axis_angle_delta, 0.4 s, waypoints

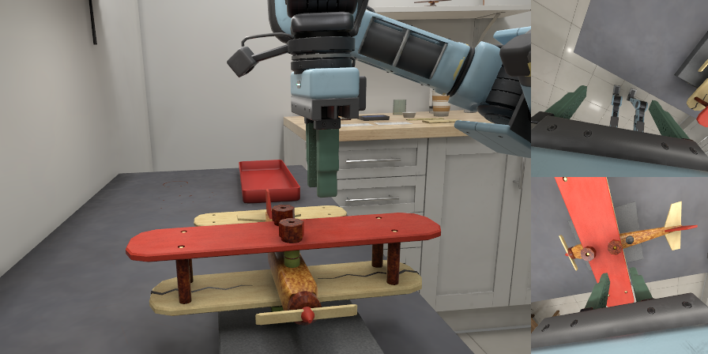R 490 -152 176, 0 0 -100, -25 -97 0, 36. L 444 169 203, 0 0 -100, 0 -100 0, 110. Base. Camera 713 254 288, -35 -91 -22, -93 36 -3

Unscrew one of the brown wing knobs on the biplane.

right position: 3.6 -0.3 0.0; rotation: -0.01 0.00 -1.00 46.5
left position: 0.0 0.0 0.0
